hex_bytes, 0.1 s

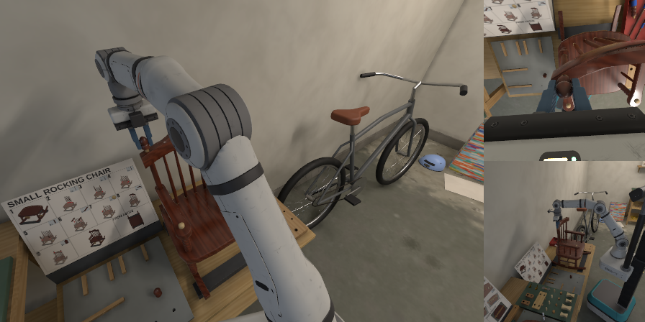R -296 373 535, 0 100 0, 82 0 58, 23. Base. Camera 907, 0 64 77, 100 0 0

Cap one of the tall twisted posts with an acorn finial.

8027FF845800800800FE6800800800
